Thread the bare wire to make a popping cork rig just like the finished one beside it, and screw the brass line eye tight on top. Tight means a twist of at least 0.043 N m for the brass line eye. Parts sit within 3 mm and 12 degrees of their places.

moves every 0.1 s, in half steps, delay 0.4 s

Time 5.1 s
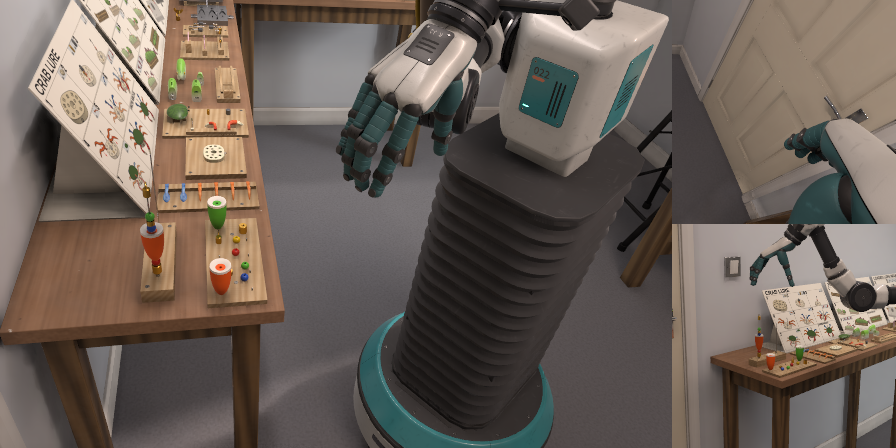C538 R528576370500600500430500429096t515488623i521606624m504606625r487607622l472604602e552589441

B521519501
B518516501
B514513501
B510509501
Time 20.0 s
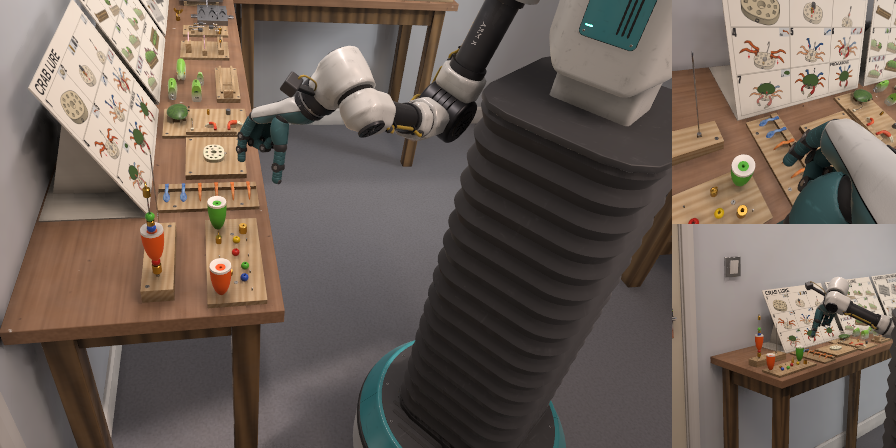C538 R481638459478594475423500564045t515504625i515583625m506544575r490540566l479539559e570622502

R502514498t500510500i500496500
R502504498t500510500
Ri500499500
Rt500508498i501490497m500500499r500501499l500500499
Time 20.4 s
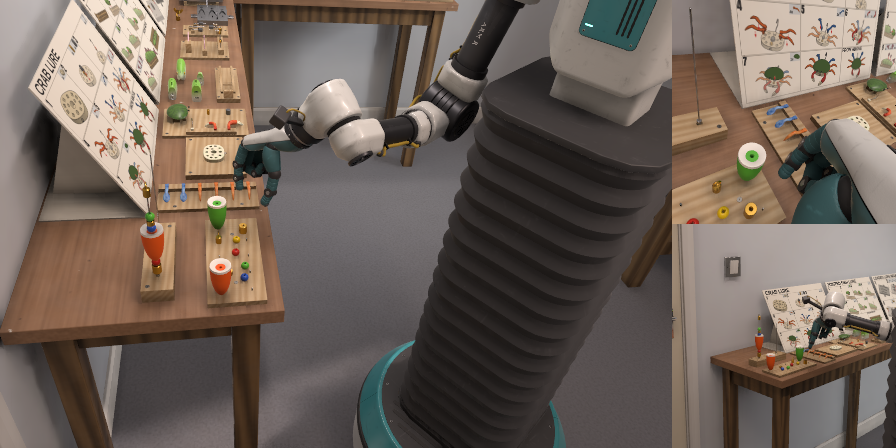C538 R479649459478594475423500564028t515513625i515569625m506544575r490540566l479539559e572623503

Rt500504500i500499500r500501500l500501500
R502504496500498500500t500507498i500493498r500500499
R502516494500496500500t501514496i502488496m500500497r500500497l500501498
R502526492500494500500t500502500i500499500m500500501r500499500l500499500
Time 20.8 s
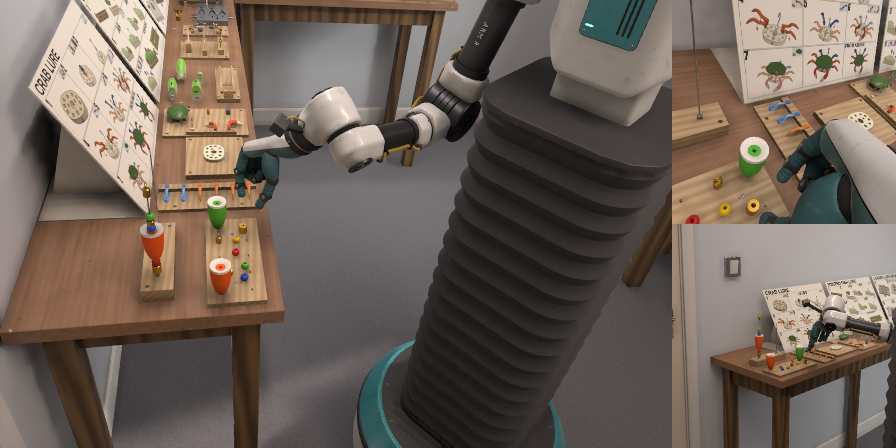C538 R479650459478594474423499564015t515525624i516565625m506544574r490540566l479539559e572623503

R500530490500492500500t500504500i500498500m500500499r500500499l500500499
R502530490t499492503i498511503m500500502r500500502l500500501
R502524492500496500500i499508502l501500501
R502514494
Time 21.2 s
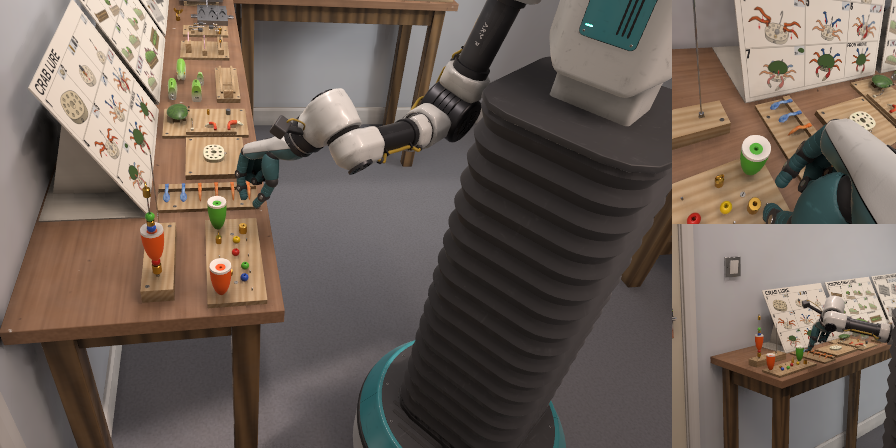C538 R479653458479594474422500563000t516536622i517554622m506544572r490540564l478540558e573623503

R500506496500498500500
R502500498
hold
hold
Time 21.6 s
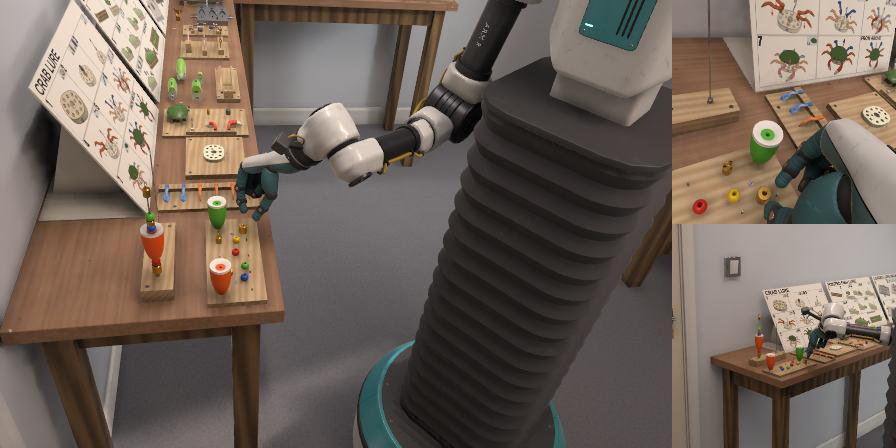C538 R479659457480594473420500560011t515528624i515565625m506544574r490540566l479539559e574623502

hold
hold
R496498498
R492498496
R490500496
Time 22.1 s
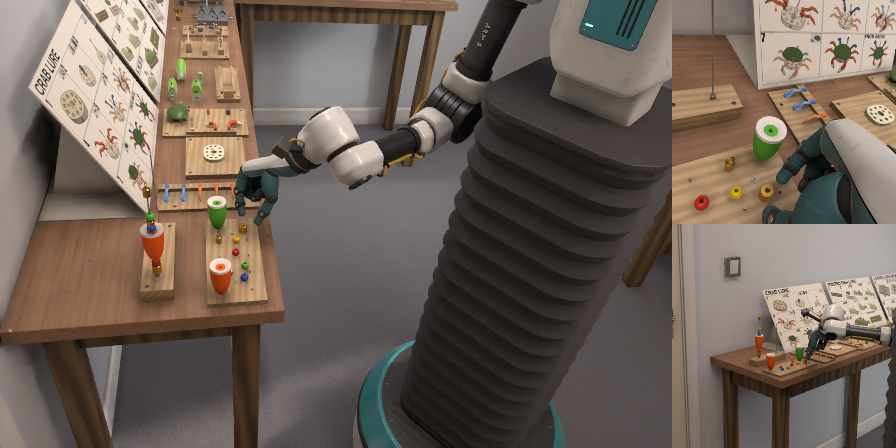C538 R480659457480594473420500560012t515528625i515565626m506544574r490540566l479539559e574623502

R490500498
R490502498
R492502498
R496506496
R498506496
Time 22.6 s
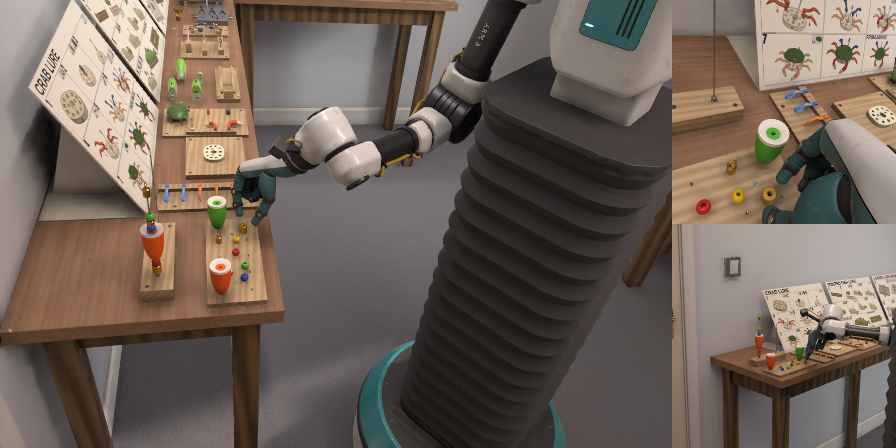C538 R478660456480594473420500560012t515528625i515565626m506544574r490540566l479539559e573623502

R500508498
R502508500
R502510500
R502508498
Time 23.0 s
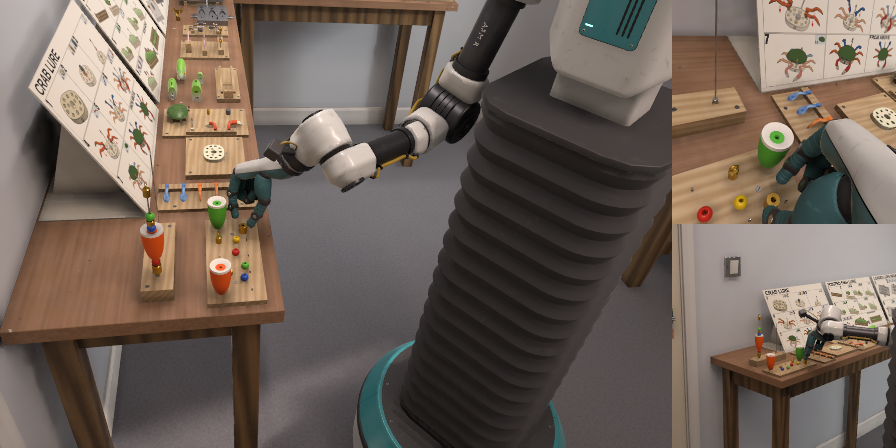C538 R476661456480594473420500560012t515528625i515565626m506544574r490540566l479539559e572623501

R502506496
R500506496
R500506498
R500506500
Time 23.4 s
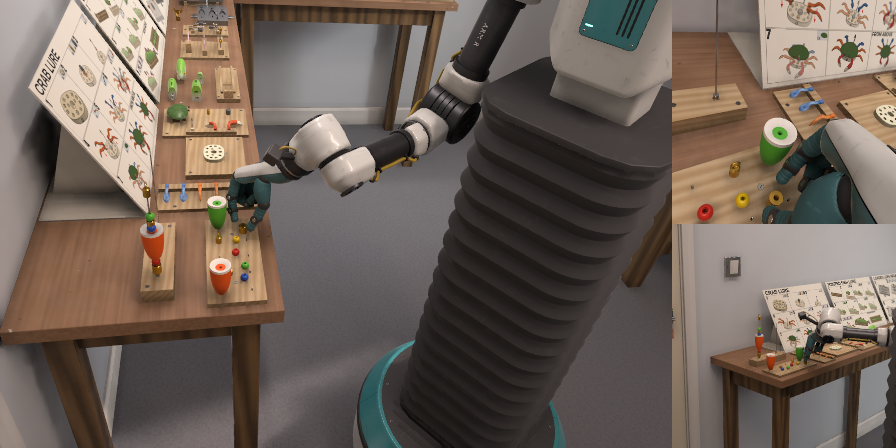C538 R476663456480594473420500560012t515528625i515565626m506544574r490540566l479539559e572623501

R502506500
R502508500
R502506498
R502498498
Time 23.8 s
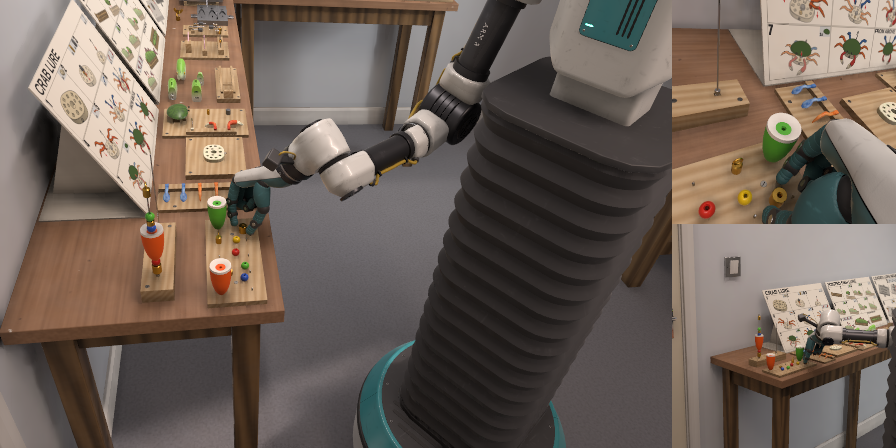C538 R476665456480594473420500560012t515528625i515565626m506544574r490540566l479539559e572623500

hold
hold
hold
hold
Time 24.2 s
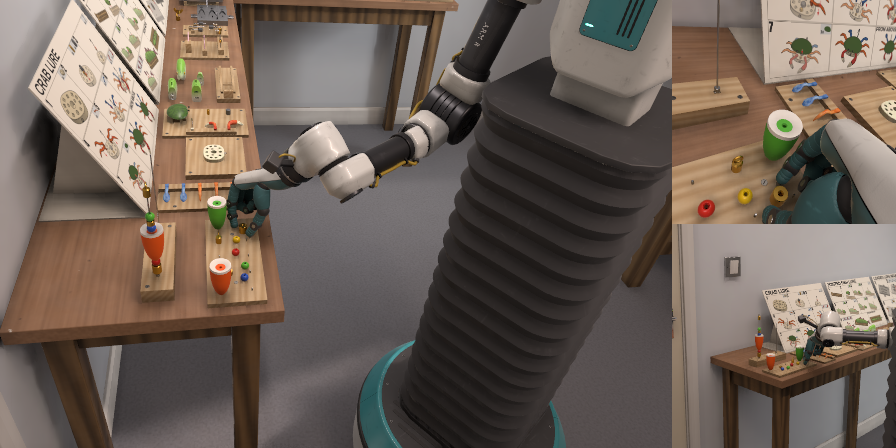C538 R476666456480594473420500560011t515528624i515565626m506544574r490540566l479539559e572623500

hold
R502498500
R502496502500500502500
hold
R502500502
R502502500
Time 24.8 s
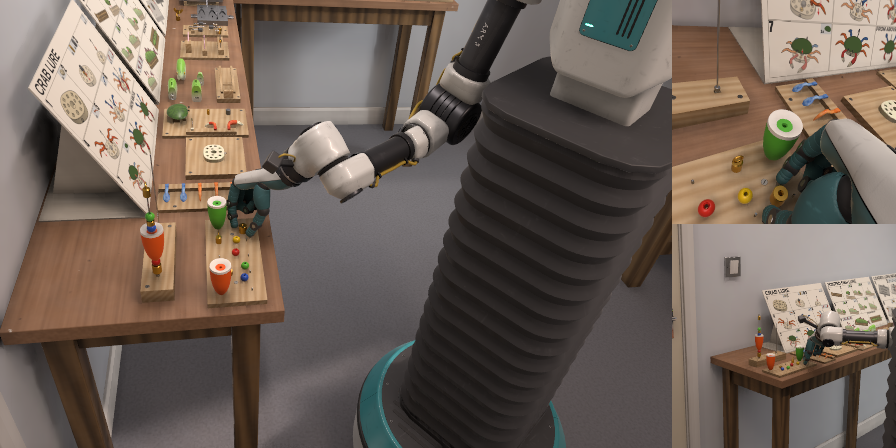C538 R476666456480594473420500560012t515528625i515565626m506544574r490540566l479539559e572623500

R502498498
hold
R500496498
hold
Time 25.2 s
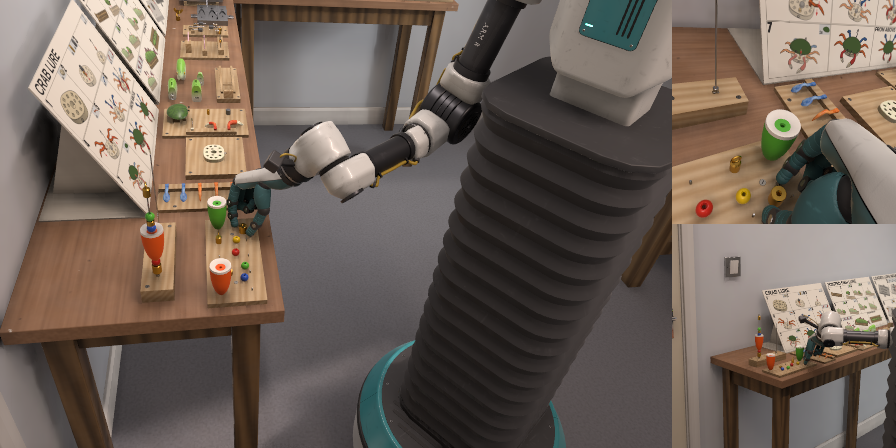C538 R476666456479594473420499560012t516528625i515565626m506544574r490540566l479539559e573623501

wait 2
Rt500502500i500499500
R502498500t500506500i500495500
hold
Rt500506500i500494500
Rt500505500i501494500
Rt499502499i500498499
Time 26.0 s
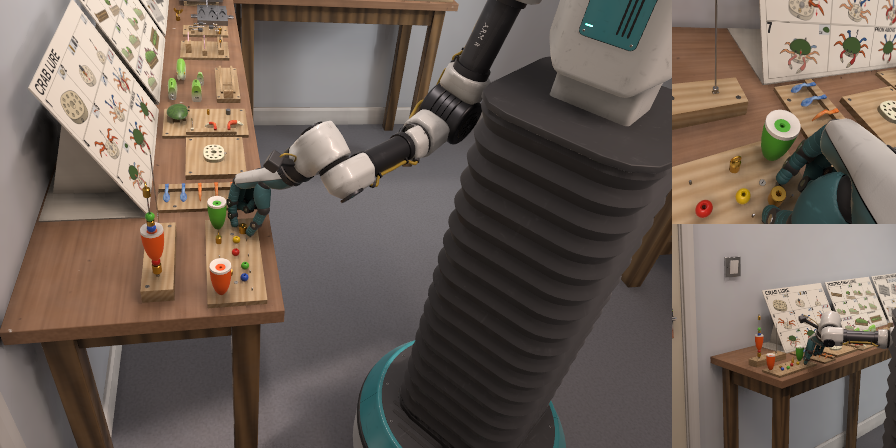C538 R476666456479594473420499560008t515531625i516563626m506544574r490540566l479539559e573623501

Rt500506498i501494498m500500499r500500499l500500499
Rt500508497i501493497m500500497r500500497l500500497
Ri501492498
Rm500500497r500500497
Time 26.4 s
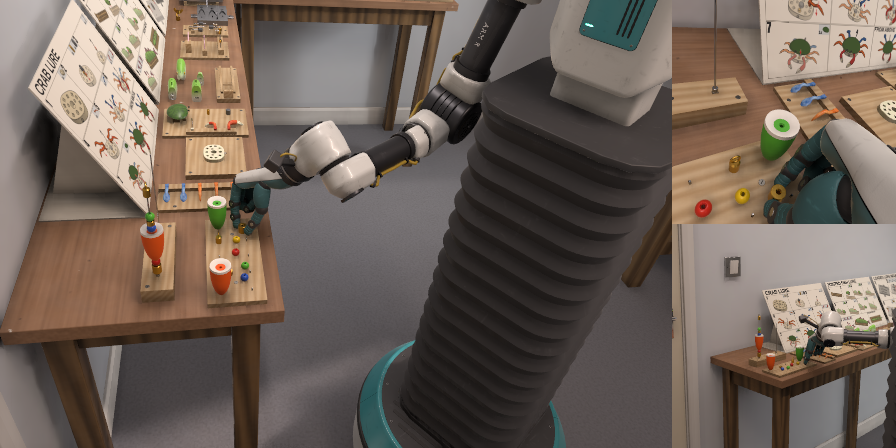C538 R476665456479594473420499560004t515533625i516560626m506544574r490540566l479539559e573623501

Rt501505499i501495499m500500497r500500497l501500498
Rm500500497l500501498
Rm500500497r500501498
Rt500505499
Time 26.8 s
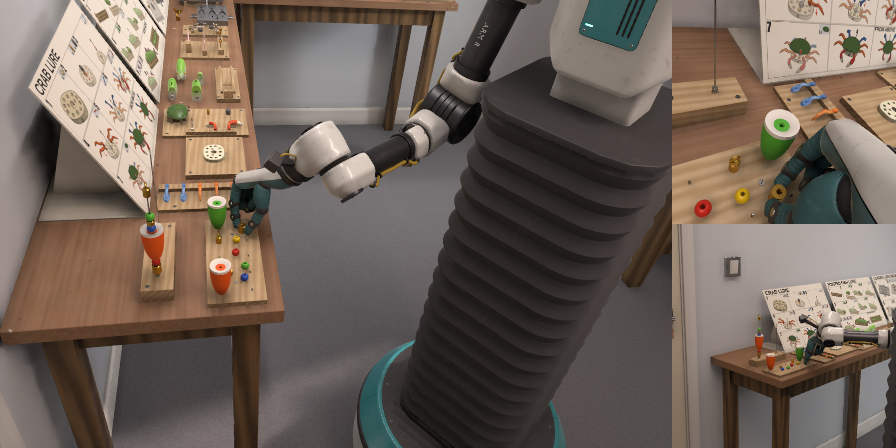C538 R476666456479594473420499560003t515534624i516559626m506544571r490540563l479539557e573623501

R502496498
R502492498
R502484498
R500472500
R500456500
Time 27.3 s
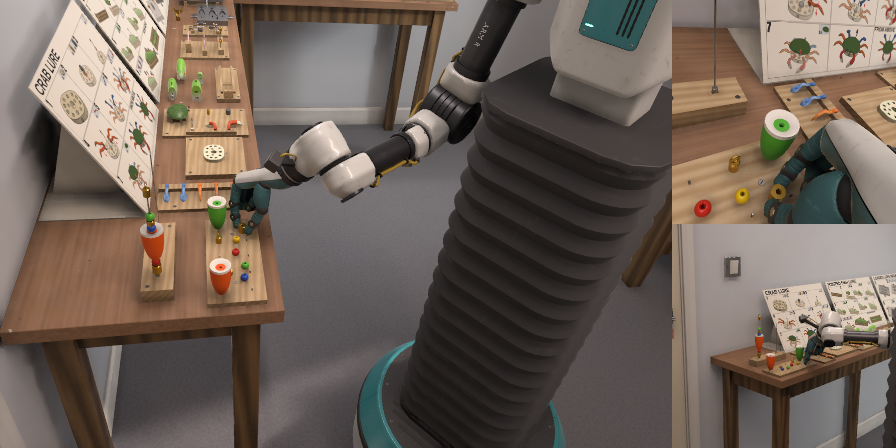C538 R476666456479594473420499560003t515534625i516559626m506544568r490541560l479540555e573623501

R500432498
R502410496
R500392498
R492384498500498500500
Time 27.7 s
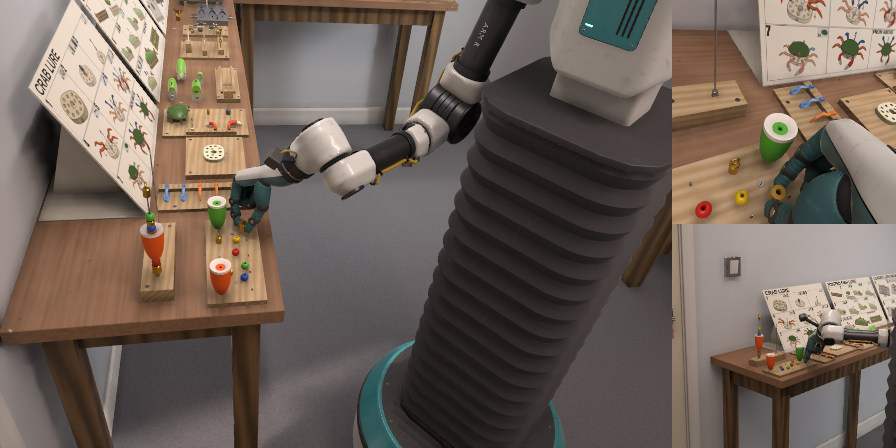C538 R476661456479594473420499560004t515533625i516559626m506544568r490541560l479540555e572623502

R470384495500486500500
R444394489500472500500t501506498
R421414486500462500500
R409430484500460500500t502505499
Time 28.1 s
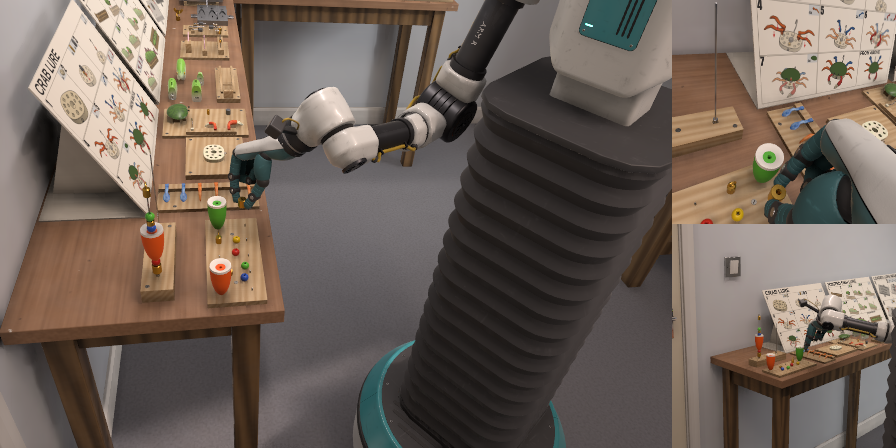C538 R476642456479594473420499559004t515533625i516559626m506544568r490541560l479540555e567622502

R409442484500464500500
R413448484500468500500t501505499
R425462485500474500500t500506498
R437474487500478500500t500507498i500494498m500500499r500501499l500500499
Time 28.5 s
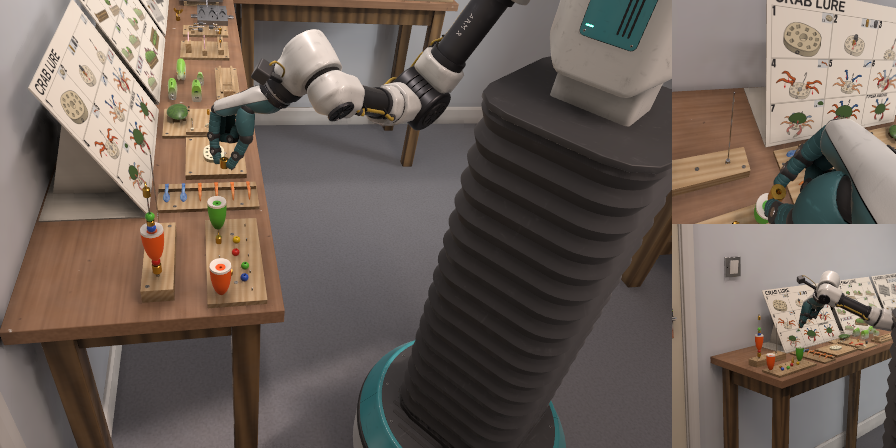C538 R464626454485594469410499543003t515534624i516559626m506544568r490541560l479540555e549614506

R454486490500484502500t501508498i501492498m500500498
R468492493500490502500t501509498r500501498l500501498
R486496495m500500498
R498496498498498500500t501506498i501494498m500500499
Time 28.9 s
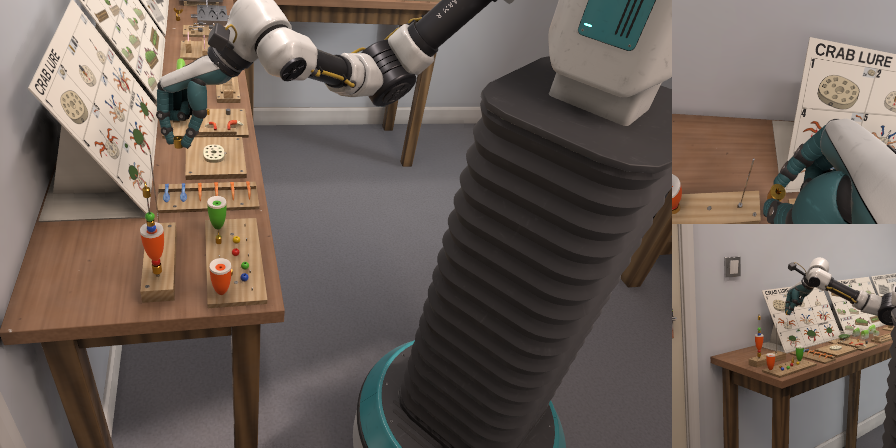C538 R447617451493594467402500522003t516534624i516559626m506544568r490541560l478540554e535605505

Rt501505499m500500501r499500501l501500501
R504496500500500502500
Rm500500502l501499502
Rt500506498i500495498r500500501l500499501
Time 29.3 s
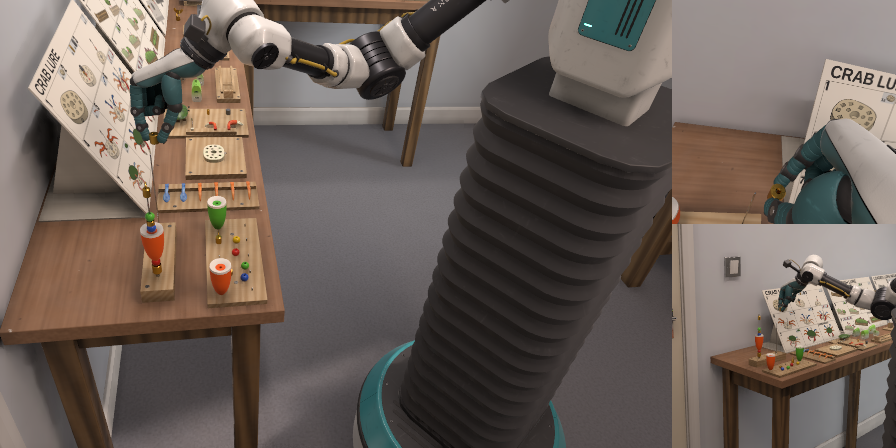C538 R442617450494594467402500517003t516534625i516560626m507544566r490542558l478541553e532603503

hold
hold
hold
hold
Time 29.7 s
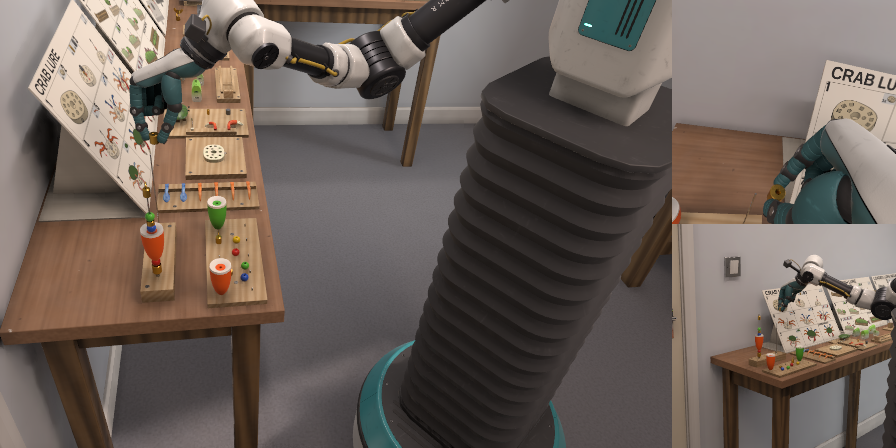C538 R442617450493594466401499517004t516533625i516559626m507544567r490542560l479541554e533603503

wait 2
R502498496
R500498492
R500498490
R501498488
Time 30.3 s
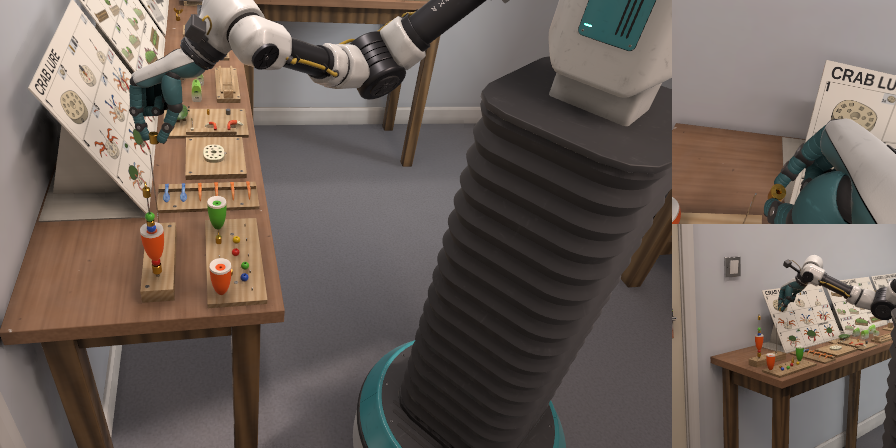C538 R442617450493594466401499517003t516534624i516560625m507544567r490542560l478540554e533603503

R501498488
R501498488500500500500
R503498488
R502500490
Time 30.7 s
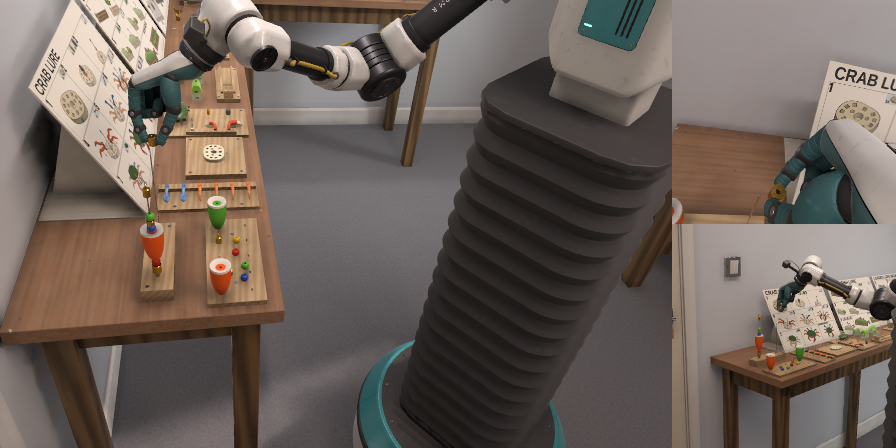C538 R442617448494594466401499517003t516534624i516560625m507544567r490542560l478540554e533604501

R502502492
R504506496
R504506498
R504508500
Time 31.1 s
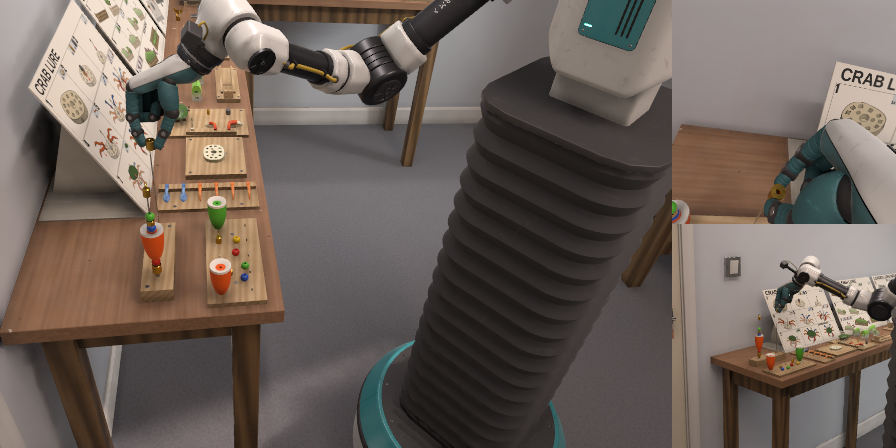C538 R442618446494594466401500517003t516534624i516560625m507544567r490542560l478540554e533604498

R502508500
R502508500
R502508500
R504508498
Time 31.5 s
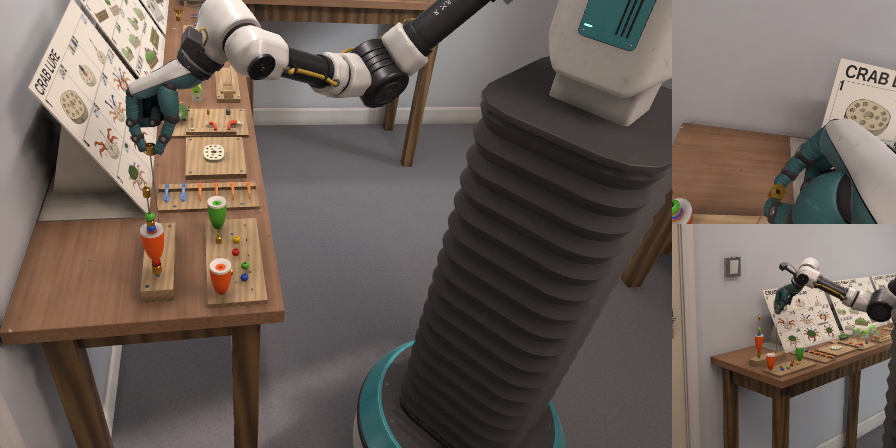C538 R442620446494594466401500517003t516534624i516560625m507544567r490542560l478540554e534604498

hold
hold
R502496500
hold
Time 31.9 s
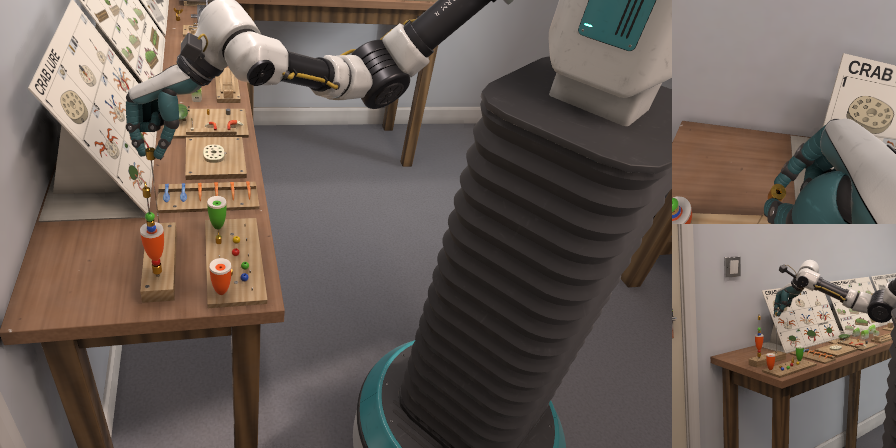C538 R442622445494594466401500517003t516534624i516560625m507544567r490542560l478540554e534605497

hold
R502508500
R502528500
R504552500
R504566502
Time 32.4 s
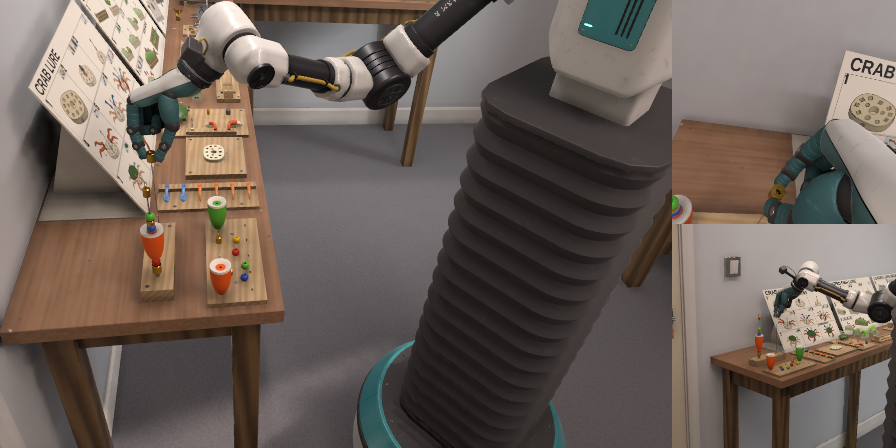C538 R442623445494594466401500517003t516534624i516560625m507544567r490542560l478540554e535605497

R504572504
R506574502
R506572500
R506574498
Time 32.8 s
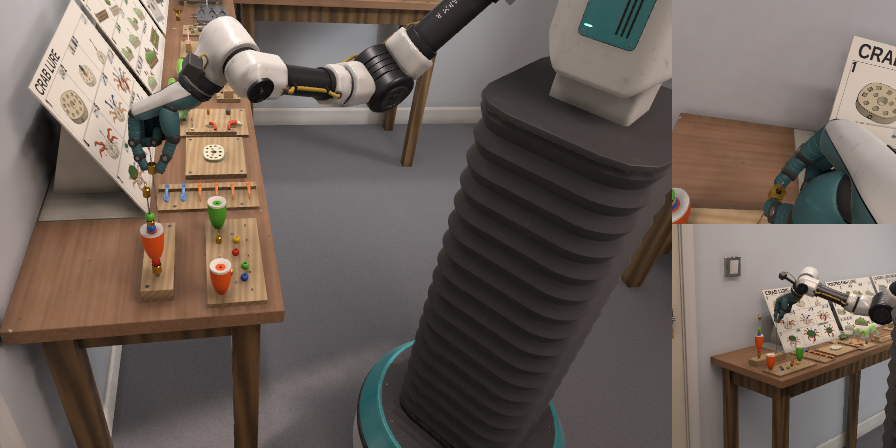C538 R442634446494594466401500517003t516534624i516560625m507544568r490542560l478540554e537607497

R504570498
R502562500
R502546500
R502532500
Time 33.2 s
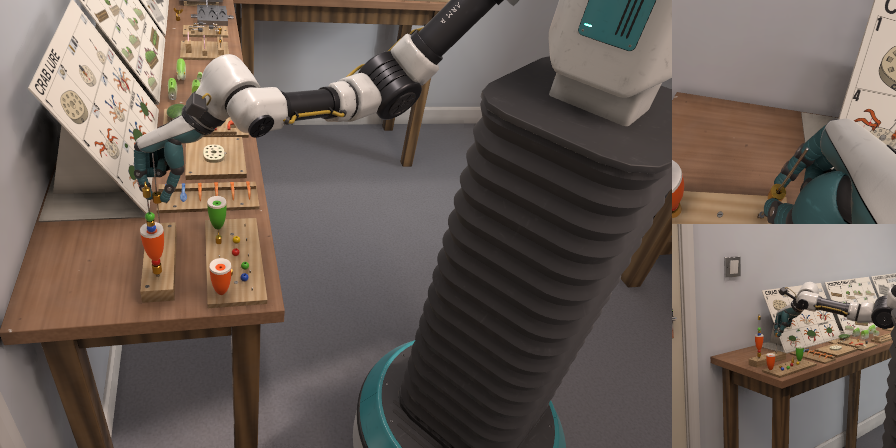C538 R442649446494594466401500517003t516534624i516560625m507544568r490542560l478540554e541610496

R502518498
hold
hold
R502496500
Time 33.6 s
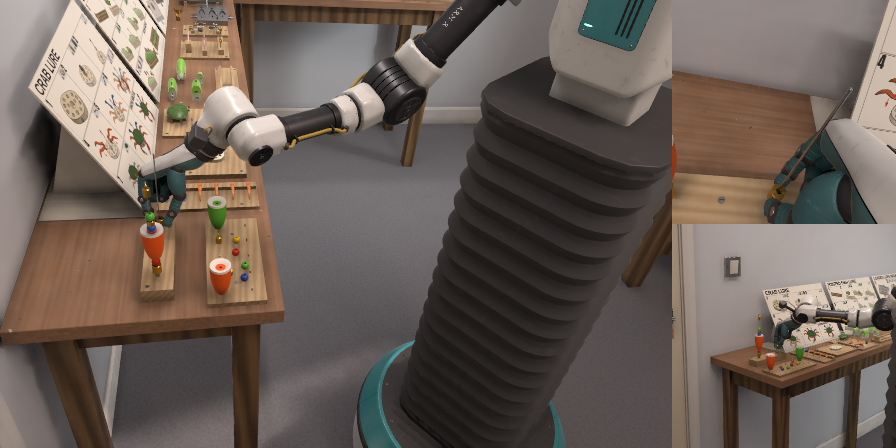C538 R442658446494594466401500517003t516534624i516560625m507544568r490542560l478540554e542611494

hold
Rt500504499i501496499
Rt500501500i500499500
Rt500499500i500501500
